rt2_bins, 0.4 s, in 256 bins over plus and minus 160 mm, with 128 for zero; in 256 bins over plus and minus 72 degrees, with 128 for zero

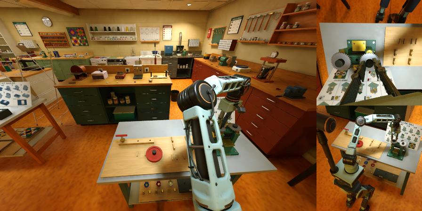R 544 -210 215, 0 0 -100, -41 91 0, 27. Base. Camera 9 143 676, 84 8 -54, 9 -100 0

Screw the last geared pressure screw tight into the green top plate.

0 128 128 128 128 128 129 181 128 128 128
